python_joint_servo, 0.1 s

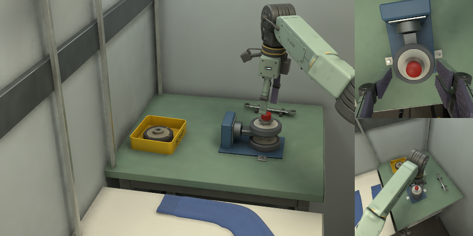R joints -42 111 73 102 68 98 -51, 685 -113 141, 7 -2 -100, -24 -97 0, 68. Torso joints 605. Camera 726 1209 766, 14 -88 -45, -99 -14 -3
arm.servo_j([-0.739, 1.938, 1.268, 1.786, 1.194, 1.719, -0.896])
arm.gripper.move(0.068)
torso.move(0.605)

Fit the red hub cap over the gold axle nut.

arm.servo_j([-0.815, 1.955, 1.199, 1.897, 1.275, 1.631, -0.938])
arm.gripper.move(0.070)
